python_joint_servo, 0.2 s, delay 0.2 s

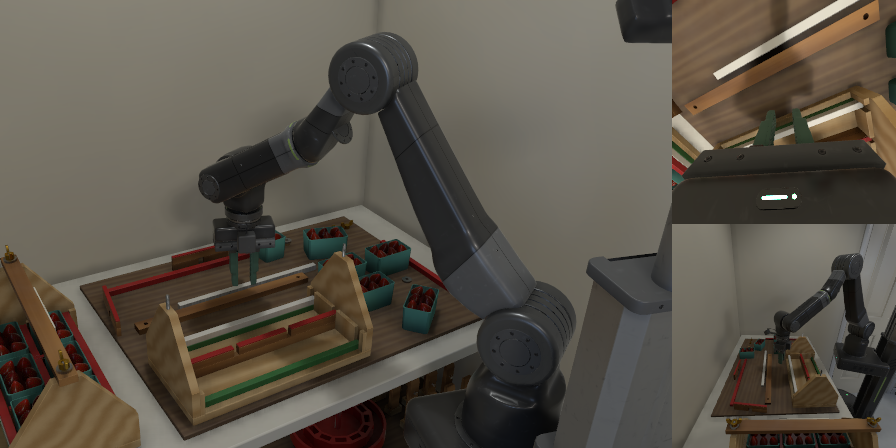R joints -43 47 76 1 57 46, 507 333 105, -1 0 -100, -5 -100 0, 24. Torso joints 455. Base. Camera -676 552 834, 85 -29 -45, -29 -95 5
arm.servo_j([-0.753, 0.812, 1.334, 0.010, 0.996, 0.797])
arm.gripper.move(0.024)
torso.move(0.455)
base.move(0.000, 0.000, 0.000)

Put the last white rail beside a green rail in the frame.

arm.servo_j([-0.693, 0.813, 1.319, 0.005, 1.008, 0.441])
